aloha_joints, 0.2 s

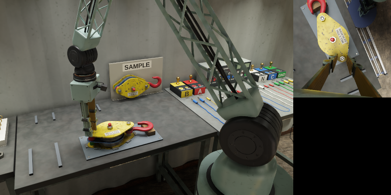R joints 58 33 121 0 25 156, 369 -540 99, 0 0 -100, 55 83 0, 40. Torso joints 147. Camera 520 376 694, -38 -82 -44, -91 42 1
[1.010, 0.581, 2.116, -0.002, 0.444, 2.720, 0.23, 0.147]

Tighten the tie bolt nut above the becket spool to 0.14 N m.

[1.011, 0.565, 2.113, 0.001, 0.463, 2.717, 0.23, 0.147]
